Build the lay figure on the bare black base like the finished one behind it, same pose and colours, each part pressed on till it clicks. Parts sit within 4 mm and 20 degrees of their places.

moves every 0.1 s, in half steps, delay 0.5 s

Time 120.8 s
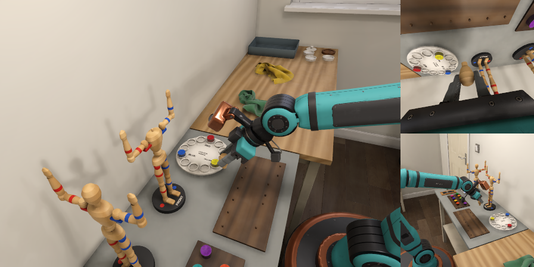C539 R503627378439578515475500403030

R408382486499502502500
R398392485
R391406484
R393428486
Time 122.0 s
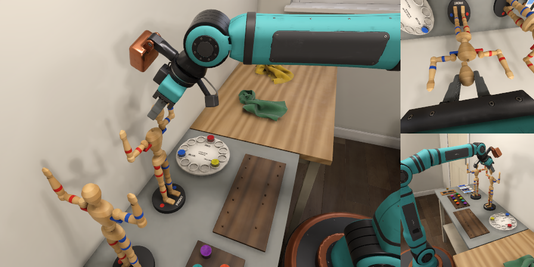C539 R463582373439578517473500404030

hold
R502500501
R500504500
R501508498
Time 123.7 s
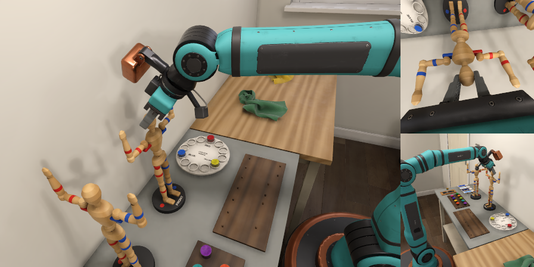C539 R459588372438577517473500404030

hold
hold
hold
R501498498500500500512
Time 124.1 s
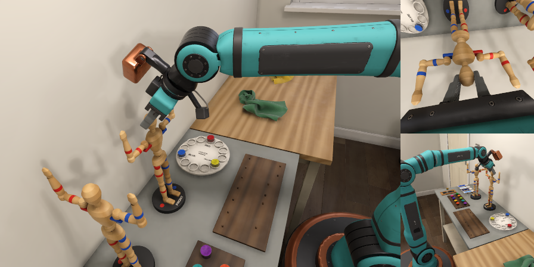C539 R459588373438577517473500404030

R503496500
R513484498
R524468494
R545440489
R560418483500500500538
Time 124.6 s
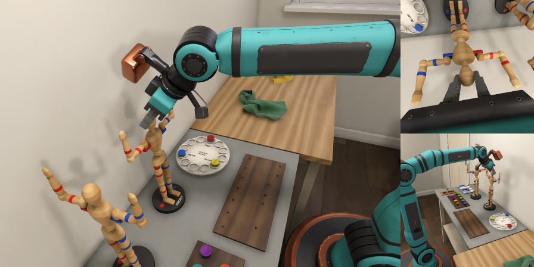C539 R459588372438577517473500404040

R574400480
R581392478
R581394478
R574406480
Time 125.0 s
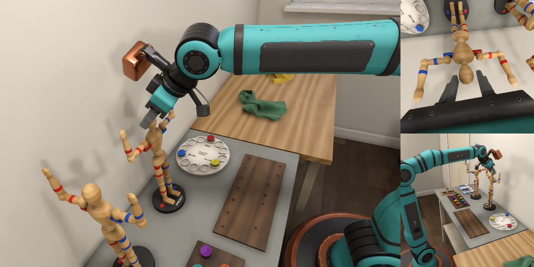C539 R461585372438577517473500404042

R559424485
R542446489
R525464493
hold
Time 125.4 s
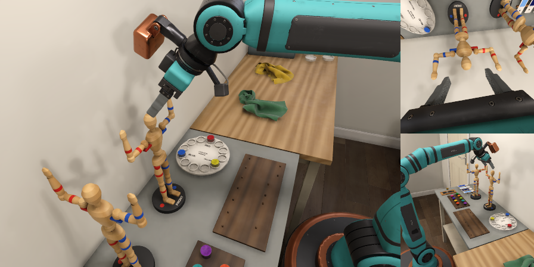C539 R473569369438577517473500404080

R507492498
hold
hold
hold
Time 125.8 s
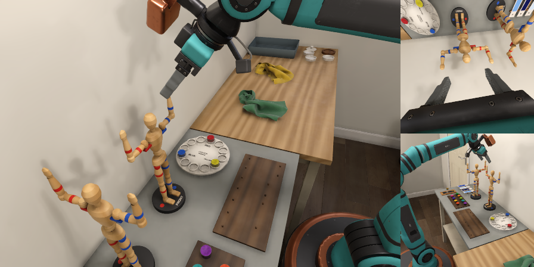C539 R480559367438577517473500404080

hold
R503498500
hold
hold
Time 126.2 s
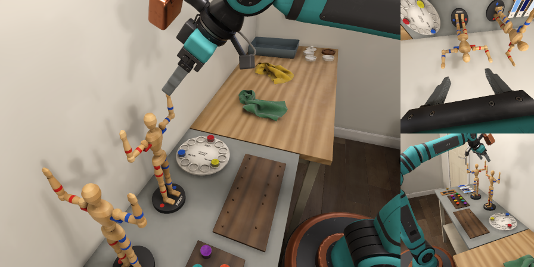C539 R481558366439577517473500404080

hold
hold
hold
hold
